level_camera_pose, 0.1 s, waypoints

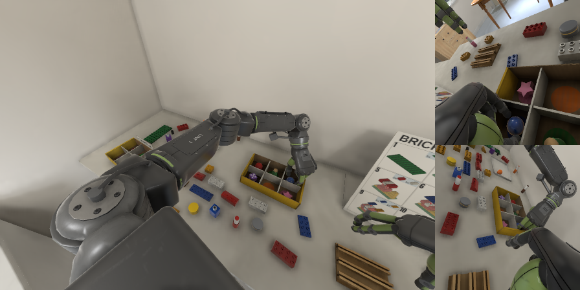R 365 384 71, -1 100 1, -45 -1 89, 96, tips 15 -12 123, 23 101 126, 6 106 125, -10 41 66, -21 39 60. L 301 501 333, 0 100 0, -24 0 97, 18, tips 16 -24 124, 15 -69 125, 7 -45 63, -10 -43 56, -22 -42 50. Base. Head 43 43. Camera 533, 0 69 73, 100 0 0
R591596268499600501455499589096t500500500i500500500m500500500r500500500l500500500 L575625333500600500476500597018t500500500i500500500m500500500r500500500l500500500 B500500500 E500500

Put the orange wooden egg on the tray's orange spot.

Ri500504498r500500499 L575620333500600500475500597018t500501500i500499500m500501505r500502503l500502504
